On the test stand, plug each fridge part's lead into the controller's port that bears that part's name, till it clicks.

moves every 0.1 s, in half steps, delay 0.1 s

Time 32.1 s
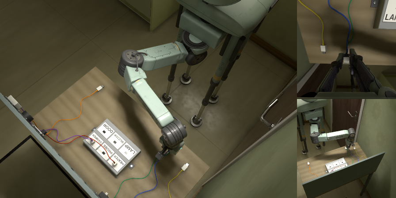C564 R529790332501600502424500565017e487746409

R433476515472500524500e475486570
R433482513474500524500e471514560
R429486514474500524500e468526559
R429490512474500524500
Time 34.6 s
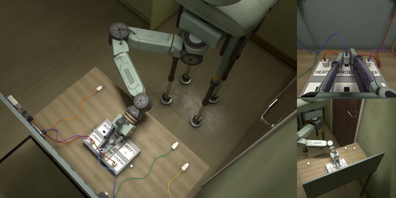C564 R462791332437534431426500567017e470767460

R500522500
R500522500502500500500
R500526500504500496500
R500532500506500494500e500500498
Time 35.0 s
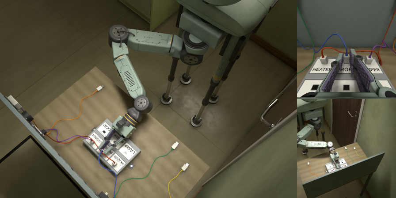C564 R462795332436533431426499568017e470770459

R500536500
R500534500
hold
R498528498
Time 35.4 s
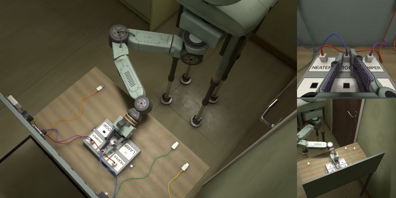C564 R463797333436533430426500568017e470771459

hold
R498526498
R498514498504500496500
R498502498502500498500
R498500498
hold
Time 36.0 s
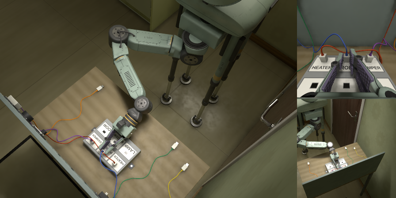C564 R463797332436533431426500568017e470771460

R498500498500500500500
hold
hold
R498500498500500500510
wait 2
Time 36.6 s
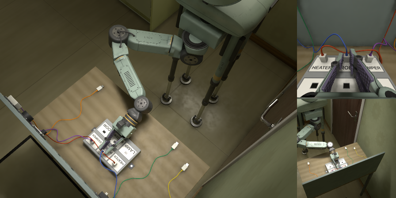C564 R463796332436534431426500568017e470771460

hold
R502498502500500500509
R507494508502500498500
R517490513506500494500
